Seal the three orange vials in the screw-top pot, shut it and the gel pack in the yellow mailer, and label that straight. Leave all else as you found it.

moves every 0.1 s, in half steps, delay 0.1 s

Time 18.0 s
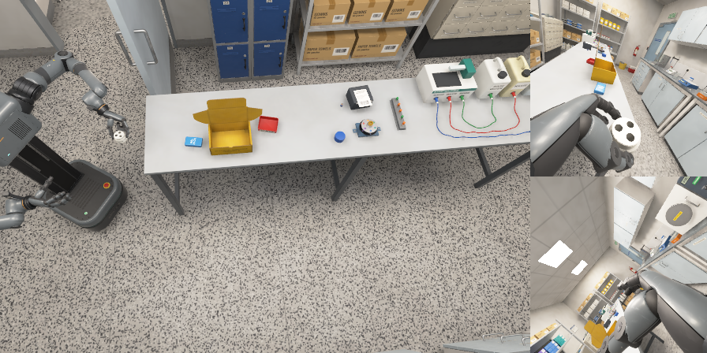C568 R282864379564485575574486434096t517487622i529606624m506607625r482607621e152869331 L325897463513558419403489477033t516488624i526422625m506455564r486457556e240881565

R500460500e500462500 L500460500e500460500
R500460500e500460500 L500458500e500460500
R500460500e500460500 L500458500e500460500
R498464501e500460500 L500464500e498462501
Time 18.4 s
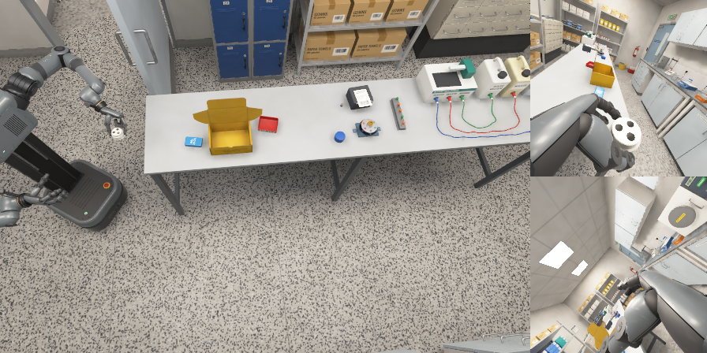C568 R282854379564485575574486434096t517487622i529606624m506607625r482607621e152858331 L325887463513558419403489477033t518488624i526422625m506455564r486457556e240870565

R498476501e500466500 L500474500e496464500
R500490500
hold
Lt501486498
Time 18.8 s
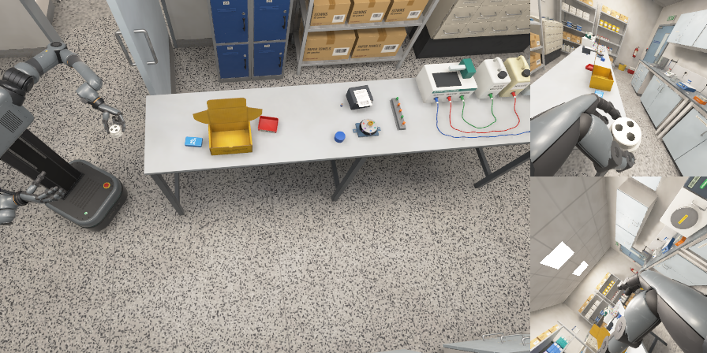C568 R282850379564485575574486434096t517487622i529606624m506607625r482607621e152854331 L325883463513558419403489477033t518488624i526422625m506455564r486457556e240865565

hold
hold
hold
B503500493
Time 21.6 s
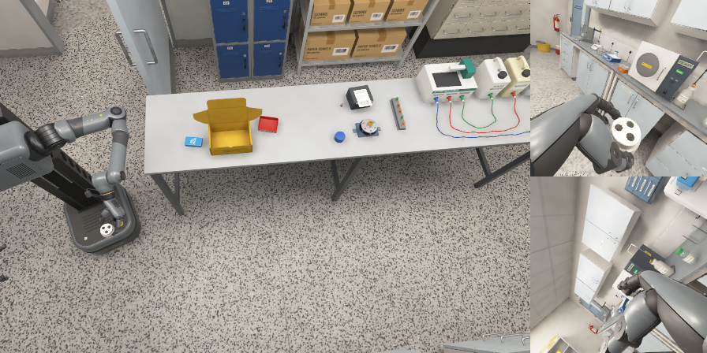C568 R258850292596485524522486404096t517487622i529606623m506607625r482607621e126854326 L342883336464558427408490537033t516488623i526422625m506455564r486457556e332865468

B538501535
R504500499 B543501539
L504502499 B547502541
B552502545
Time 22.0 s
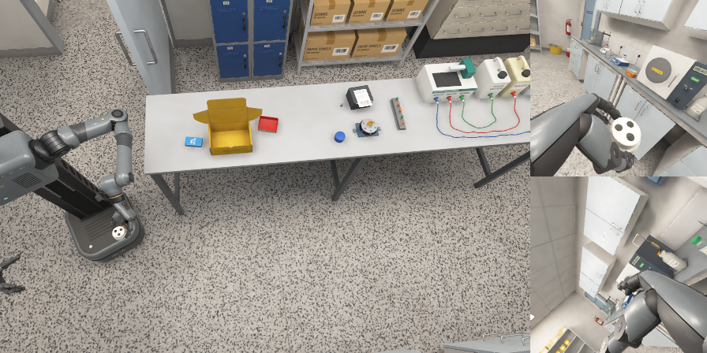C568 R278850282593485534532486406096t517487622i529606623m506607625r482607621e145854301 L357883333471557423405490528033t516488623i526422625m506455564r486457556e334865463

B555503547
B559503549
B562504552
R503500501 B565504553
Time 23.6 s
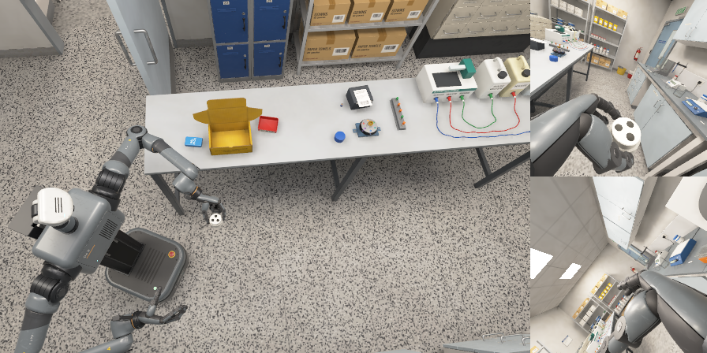C568 R427850264554485583582486444096t517487622i529606623m506607625r482607621e305854200 L460883353523558422407490465033t516488623i526422625m506455564r486457556e362865443

B569505556
B566504552
B564504548
B561503545
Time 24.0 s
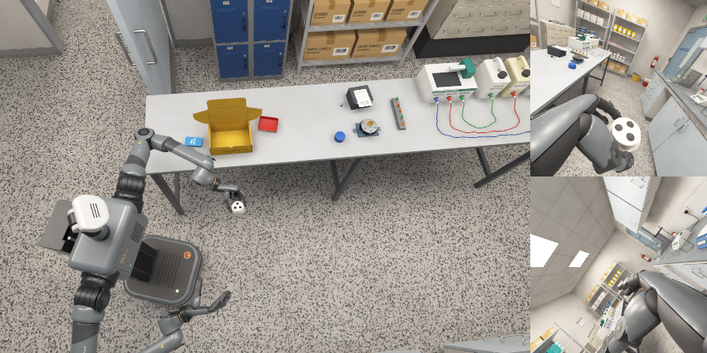C568 R471850277537485592591486461096t517487622i529606623m506607625r482607621e368854191 L486883371537558427415489448033t516488623i526422625m506455564r486457556e373865440

B557503544
B554503541
B551503538
B546502533
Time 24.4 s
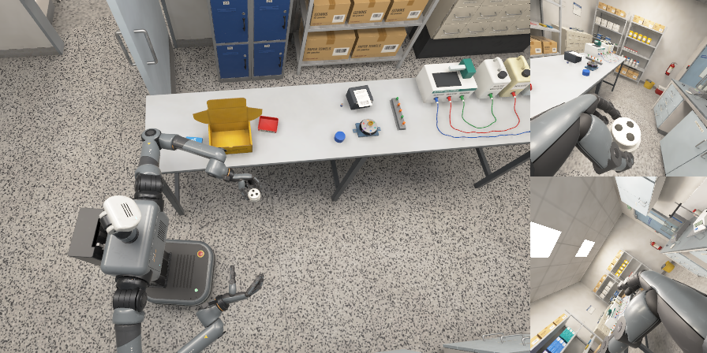C568 R500850292524485596596486474096t517487622i529606623m506607625r482607621e410854192 L502883387547558433423489437033t516488623i526422625m506455564r486457556e380865440

B542502529
L497498499 B538501526
R495498498 B533501522
B528501517
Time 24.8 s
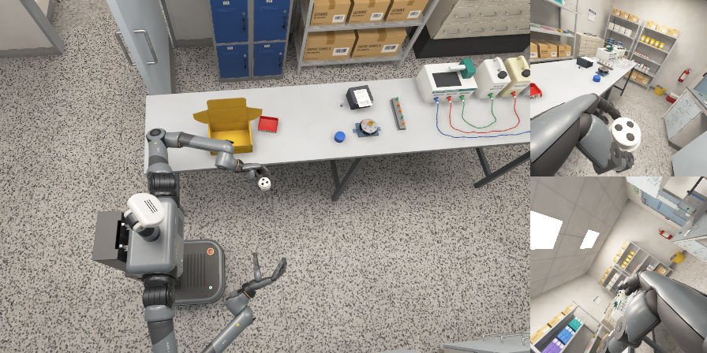C568 R518850304515485598598486483096t517487622i529606623m506607625r482607621e433854195 L511883398553558438429489430033t516488623i526422625m506455564r486457556e385865440

R497498497 L497498499 B523501514
B518501510
B512500506
B507500504
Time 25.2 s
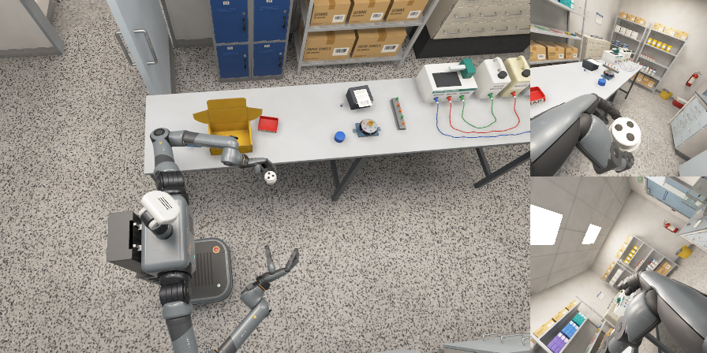C568 R530850312510485598598486488096t517487622i529606623m506607625r482607621e450854199 L517883406556558441433489426033t516488623i526422625m506455564r486457556e389865441

hold
B504500502
L497498499 B509500502
B516500501
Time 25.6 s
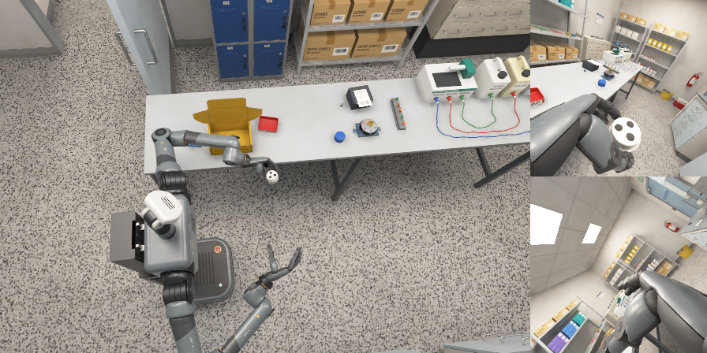C568 R531850312509485598598486489096t517487622i529606623m506607625r482607621e454854199 L519883406557557441434490426033t516488623i526422625m506455564r486457556e391865441

B522500499
B528500497
B534500496
B540500496
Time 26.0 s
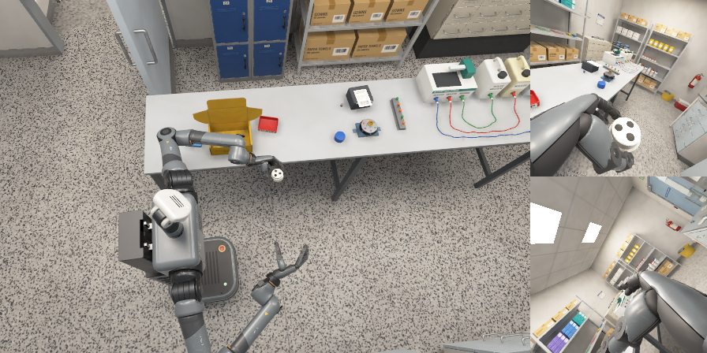C568 R540850315508485598598486489096t517487622i529606623m506607625r482607621e463854201 L527883409557557442434490425033t516488623i526422625m506455564r486457556e398865442

B545500495
B549499495
B553499495
B557499497
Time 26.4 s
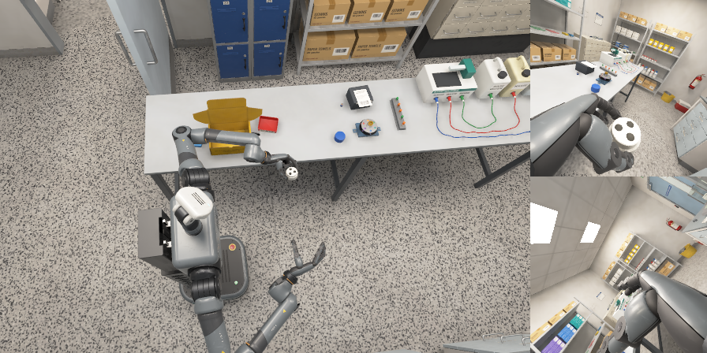C568 R562850318509485598598486489096t517487622i529606623m506607625r482607621e486854204 L549883411557557441434490426033t516488623i526422625m506455564r486457556e423865446

B561499498
B565499499
B568499499
B570499500
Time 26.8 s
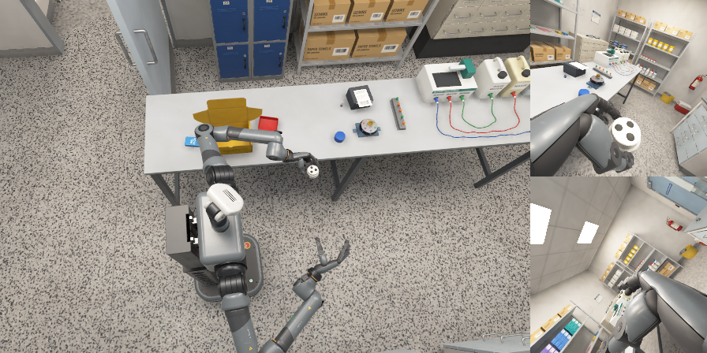C568 R588850321509485598598486489096t517487622i529606623m506607625r482607621e514854208 L575883415557557441434490426033t516488623i526422625m506455564r486457556e451865450

Lt503486499 B572499500
B573499501
B574500502
B574500502
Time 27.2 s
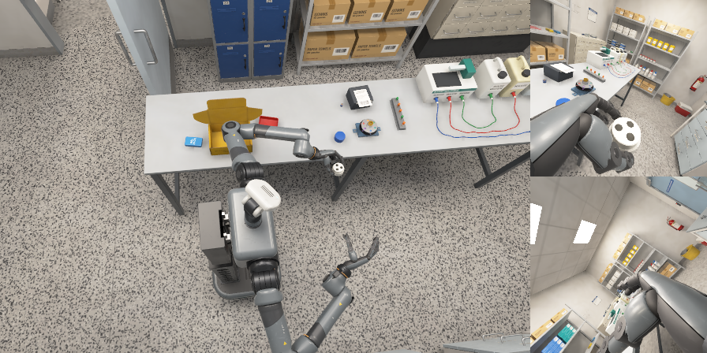C568 R619850325509485598598486488096t517487622i529606623m506607625r482607621e545854213 L607883419557558441434490426033t517488623i526422625m506455564r486457556e483865455

B573500501
B572500500
B571500501
B571500501
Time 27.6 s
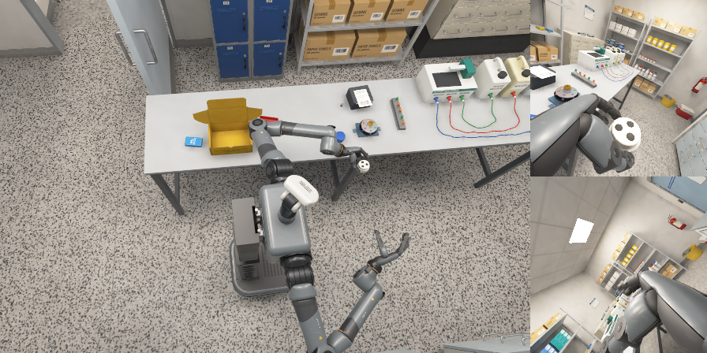C568 R647850330509485598598486489096t517487622i529606623m506607625r482607621e568854216 L635883423557558441434489426033t517488623i526422625m506455564r486457556e506865458

B568500500
B565500500
B561500500
B558500500
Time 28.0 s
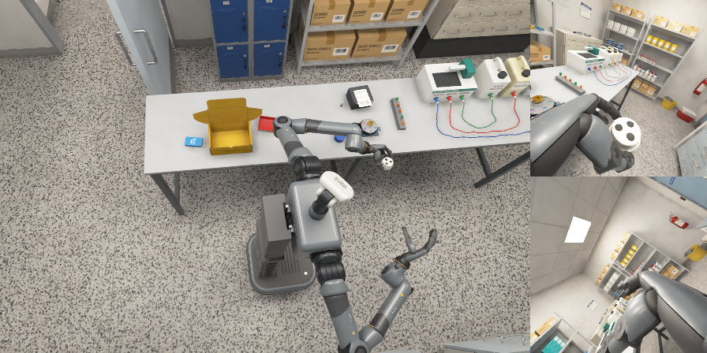C568 R680850334509485598598486489096t517487622i529606623m506607625r482607621e604854221 L667883428557558441434489426033t517488623i526422625m506455564r486457556e542865463

B554500500
B550500500
B545500500
B539500500
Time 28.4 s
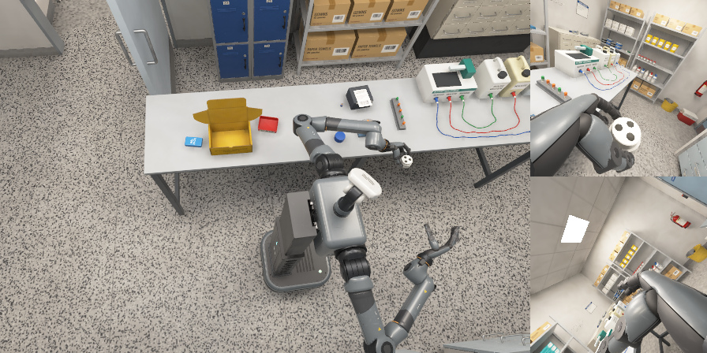C568 R703850338509485598598486489096t517487622i529606623m506607625r482607621e626854225 L690883432557558441434489426033t517488623i526422625m506455564r486457556e563865466

B534500500
B529500500
B523500500
B516500500
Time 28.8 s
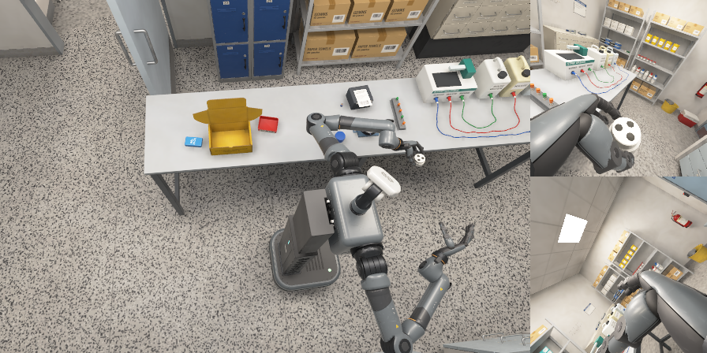C568 R715850340509485598598486489096t517487622i529606623m506607625r482607621e637854226 L703883433557558441434489426033t517488623i526422625m506455564r486457556e574865468

B510500500
hold
hold
hold
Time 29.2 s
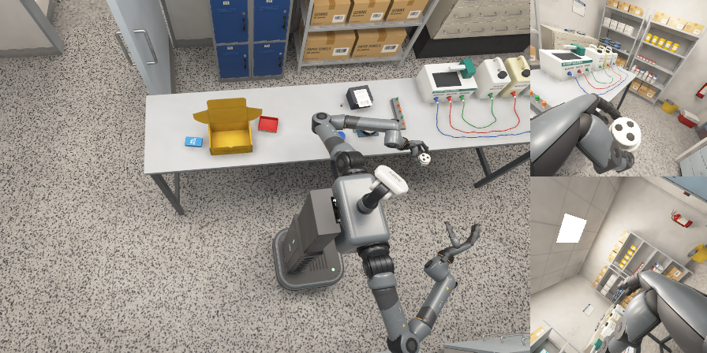C568 R720850340509485598598486489096t517487622i529606623m506607625r482607621e641854227 L708883434557558441434489426033t517488623i526422625m506455564r486457556e579865469

hold
hold
hold
hold
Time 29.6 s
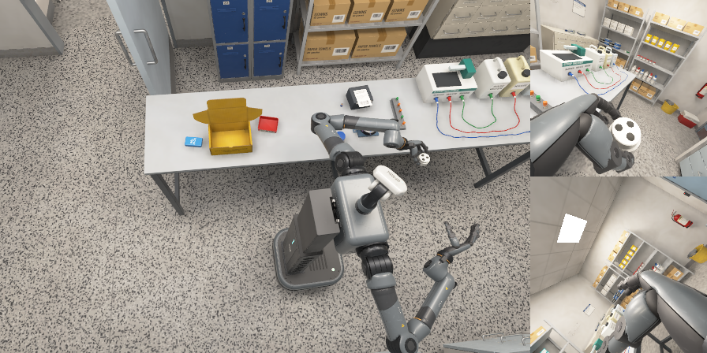C568 R720850340509485598598486489096t517487622i529606623m506607625r482607621e641854227 L707883434557558441434489426033t517488623i526422625m506455564r486457556e579865469

hold
hold
B508500500
B523500500
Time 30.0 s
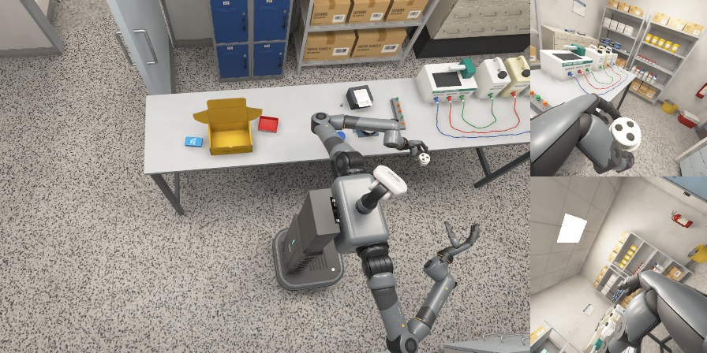C568 R720850340509485598598486489096t517487622i529606623m506607625r482607621e642854227 L707883434557557441434490426033t517488623i526422625m506455564r486457556e580865469

B538500500
B545500499
B543500499
B533500499
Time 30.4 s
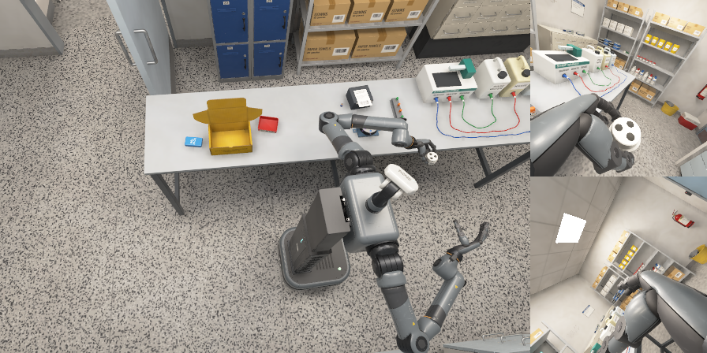C568 R733850342509485598598486489096t517487622i529606623m506607625r482607621e655854229 L720883436557557441434490426033t517488623i526422625m506455564r486457556e592865471

B517500500
B504500503
B500500509
B501500519
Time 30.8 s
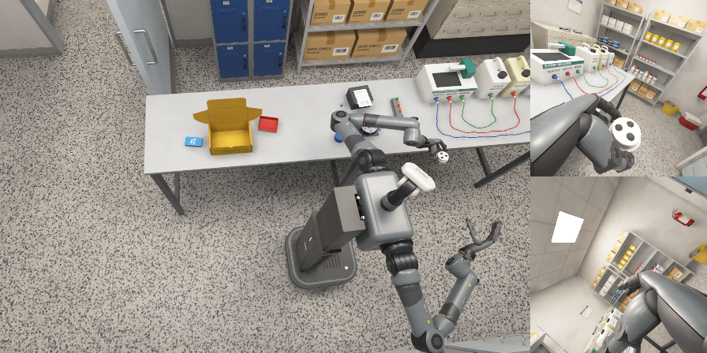C568 R742850344509485598598486489096t517487622i529606623m506607625r482607621e665853230 L729883438557558441434489426033t517488623i526422625m506455564r486457556e600865472

Lt501486499 B503500529
R510504505 B505500537
L501502504 B507500543
B507500549
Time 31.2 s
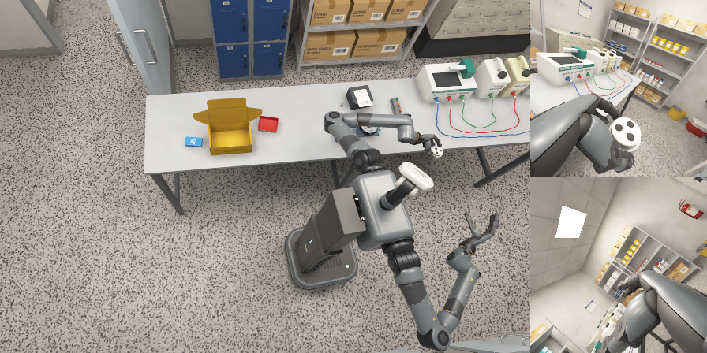C568 R745850355500485599599486498096t517487622i529606623m506607625r482607621e679854236 L723883447562558447441489420033t516488623i526422625m506455564r486457556e590865470

B507500556
R498500501 B508500561
B510500567
L501500502 B510501572
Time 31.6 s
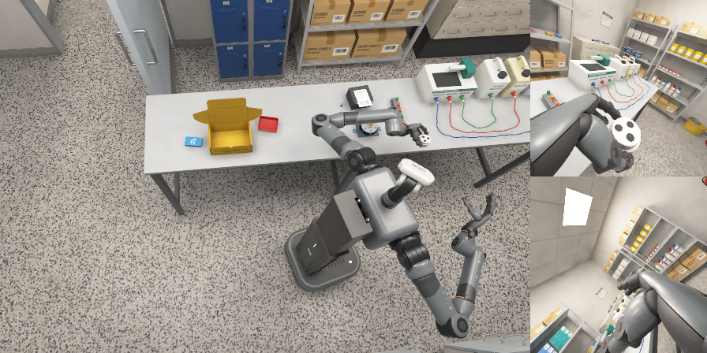C568 R744850374486485598598486512096t517487622i529606623m506607625r482607621e695854246 L710883462569558456453490412033t516488623i526422625m506455564r486457556e577865466

L499500503 B511501577
B511501580
R496498501 B511501582
B511501584
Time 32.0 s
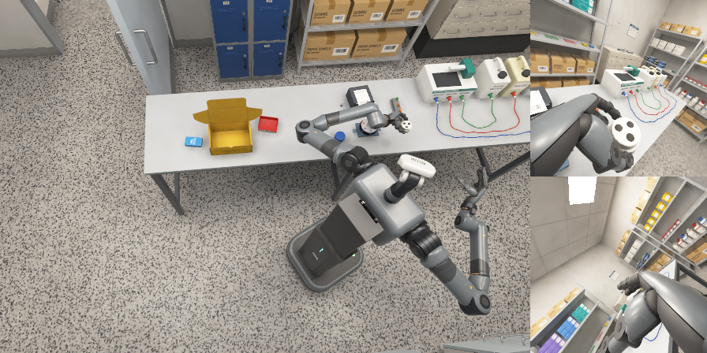C568 R740850407462485591592486537096t517487622i529606623m506607625r482607621e727854274 L684883484578558475477489403033t516488623i526422625m506455564r486457556e552865451

B512501585
B512501584
B512501584
B511501582
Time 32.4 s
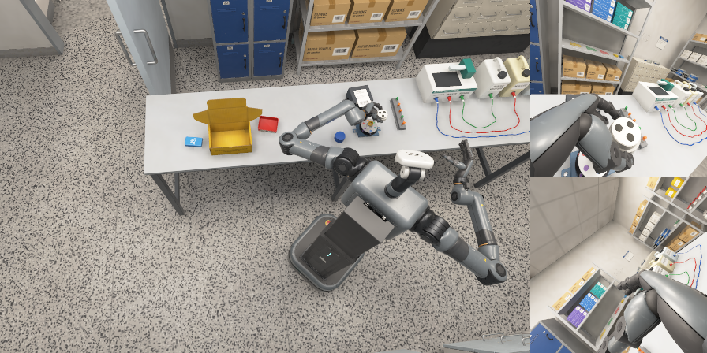C568 R727850438440485579580486558096t517487622i529606623m506607625r482607621e748854305 L654883498582558495502489401033t516488623i526422625m506455564r486457556e534865433

B511501580
Lt504486499 B510501576
B510501571
B509501566
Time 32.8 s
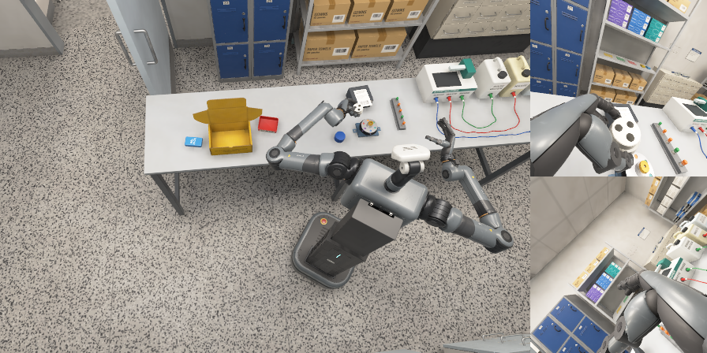C568 R710850460425485564566486574096t517487622i529606623m506607625r482607621e758854330 L626883503581557512522489403033t516488623i526422625m506455564r486457556e524865418

B509501561
L502500499 B508501555
B507501548
R501500497 B505501541
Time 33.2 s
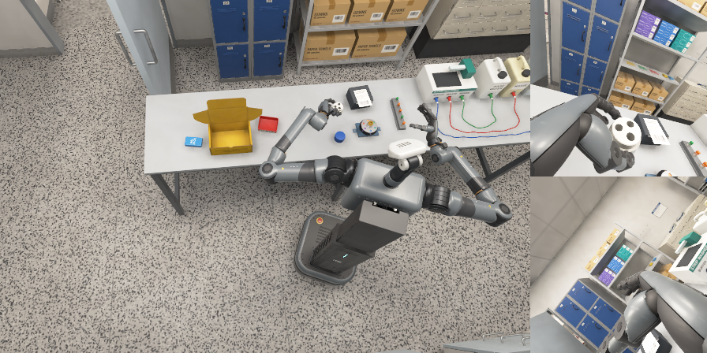C568 R690850477413485548549486586096t517487622i529606623m506607625r482607621e763854363 L599883503577558529542489410033t517488624i526422625m506455564r486457556e516865397

B504501534
B504500526
L502498499 B503500518
R504500500 Lt501486499 B501500510
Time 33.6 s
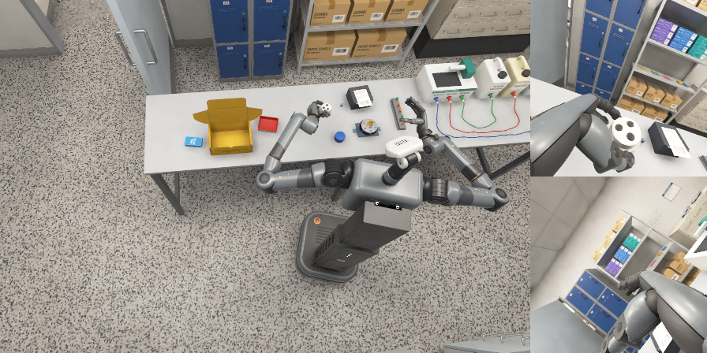C568 R680850484409485539541486590096t517487622i529606623m506607625r482607621e763854375 L586883501574557536550490414033t517488624i526422625m506455564r486457556e514865389

L503500501
hold
hold
hold
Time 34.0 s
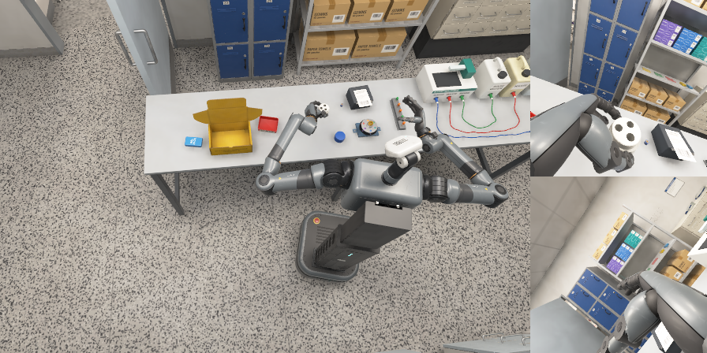C568 R679850484409485538540486591096t517487622i529606623m506607625r482607621e764853376 L585883500573558537551489415033t516488624i526422625m506455564r486457556e514865388

hold
hold
Rm500495500r500499500
Rm500471496r502482501
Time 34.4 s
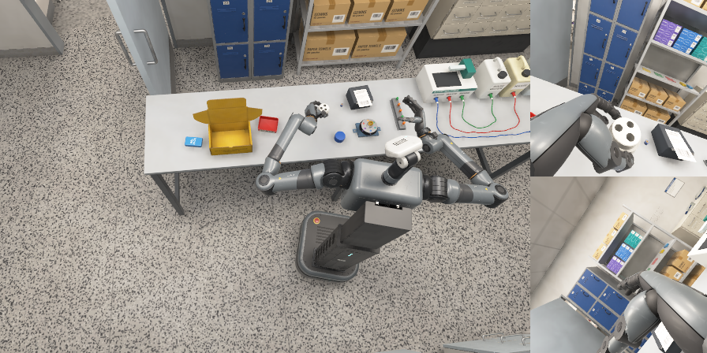C568 R679850485409485538540486591096t517487622i529606623m506607625r482607621e764853376 L585883500573558537551489415033t516488624i526422625m506455564r486457556e514865388

Rm500446478r504452490
Ri500499500m500446461r505437462
Rm500466456r503454450
Rm500488470
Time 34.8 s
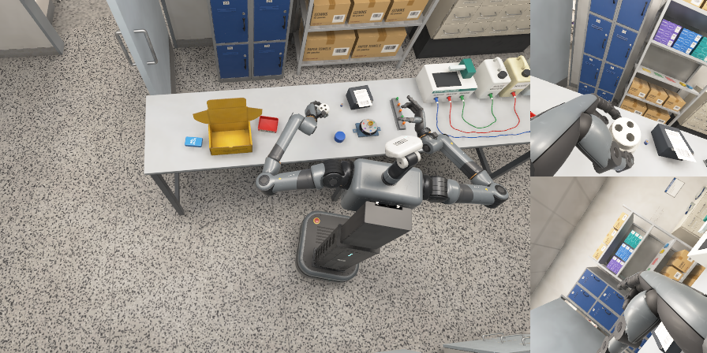C568 R679850484409485538540486591074t517487622i529605624m506550597r487549600e764853375 L585883500573558537551489415033t516488624i526422625m506455564r486457556e514865388

Rr500497479
Rr500500492
Rr500500495
R500500500498500501500
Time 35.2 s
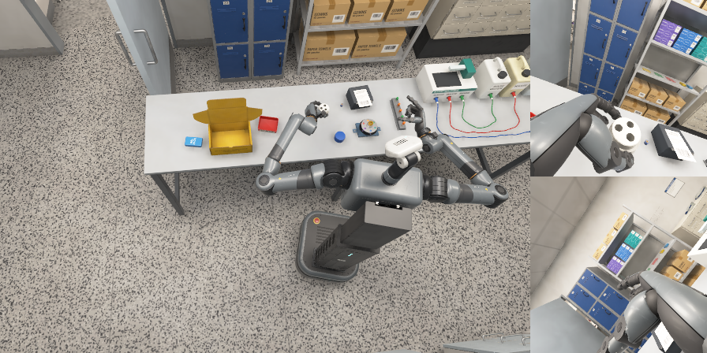C568 R679850484409485538540486591071t517487622i529605624m506544576r487540569e764853375 L585883500573558537551490415033t516488624i526422625m506455564r486457556e514865388

R501500504497500503500
R502502506492498507500
R503504509488496513500
R506506515483496517500
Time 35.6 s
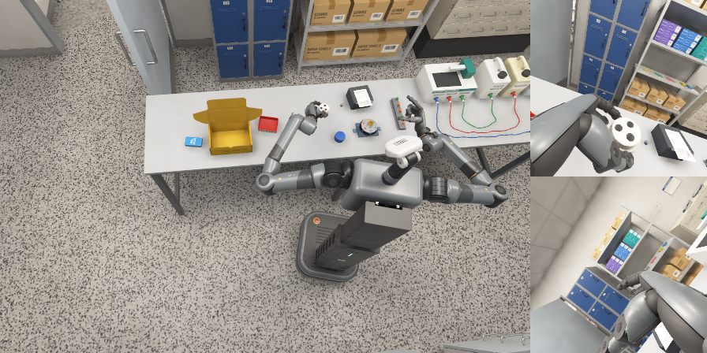C568 R679850485409484538540490591071t517487622i529605624m506544575r487541567e764853376 L585883500573558537551489415033t516488624i526422625m506455564r486457556e514865388

R507508519478496521500
R508510523474496527500
R510512526471496530500
R511514530466498534500
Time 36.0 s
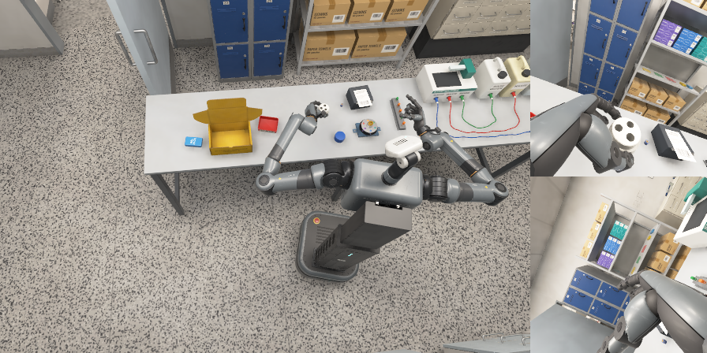C568 R681852490412473538536514592071t517487622i529605624m506544575r487541567e764853379 L585883500573558537551490415033t516488624i526422625m506455564r486457556e514865388

R512516532461498538500e501494519
R512518534458498541500
R516522537455500544500
R517526541452502548500e500494523
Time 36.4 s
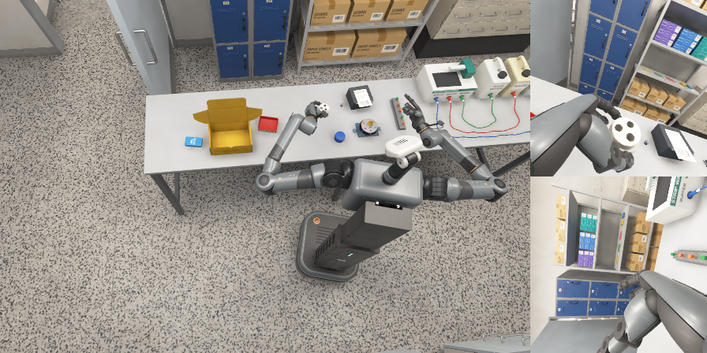C568 R684855497421461547524550583071t517487622i529605624m506544575r487541567e763853384 L585883500573558537551490415033t516488624i526422625m506455564r486457556e514865388

R520530542448504551500e502482527
R522532541445506554500e500482528
R523536540442508556500e498482524
R525538540442512556500e498484529
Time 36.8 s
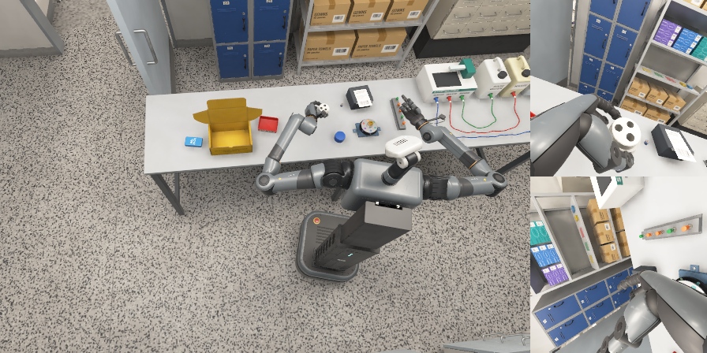C568 R688862507440454566499583556071t517487622i529605624m506544575r487541567e763850390 L585883500573558537551489415033t516488624i526422625m506455564r486457556e514865388

R527540537440516558500e498478529
R528542535439520559500e496480529 Lt504486499
R528542530437524560500e497476527
R529544526437528560500
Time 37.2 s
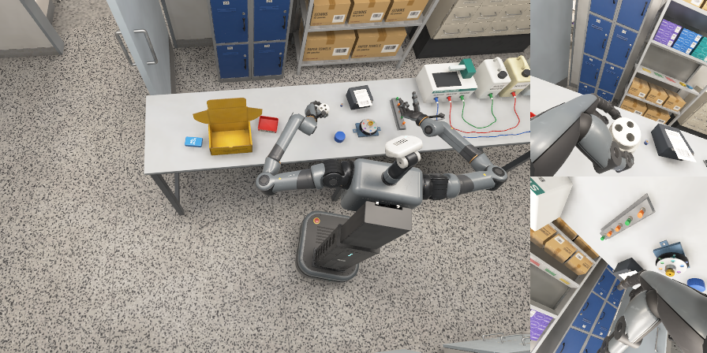C568 R695871516467469589464591519071t517487622i529605624m506544575r487541567e763846396 L585883500573558537551490415033t517488624i526422625m506455564r486457556e514865388

R529542521436532558500
R527538516438534557500
R527534509438538557500 Lt501486498
R525530506439542554500e494466525
